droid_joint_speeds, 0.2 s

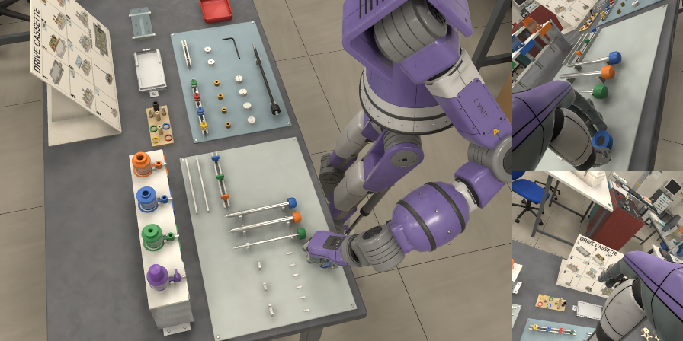R joints 120 24 -78 123 -100 102 -84, 355 3 479, 0 0 -100, 100 0 0, 96, tips 15 -12 123, 21 106 124, 4 106 125, -13 107 122. L joints -41 13 42 108 77 -60 -75, 94 395 20, 0 0 -100, -91 42 0, 21, tips 15 -29 125, 24 -65 126, 7 -65 125, -10 -40 63. Torso joints 532. Base. Camera 191 944 1141, 6 -57 -82, -99 -11 0

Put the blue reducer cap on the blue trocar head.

[0.00, 0.00, 0.00, 0.00, 0.00, 0.00, 0.00, 0.00, 0.000, 0.000, 0.000, 0.000, 0.000, 0.000, 0.000, 0.000, 0.000, 0.000, 0.000, 0.000, -0.17, 0.07, 0.18, 0.51, -0.02, -0.14, 0.51, 0.93, -0.004, 0.005, 0.003, 0.000, 0.000, 0.000, 0.000, 0.000, 0.000, 0.000, -0.003, -0.009, 0.000, 0.000, 0.000, 0.00]
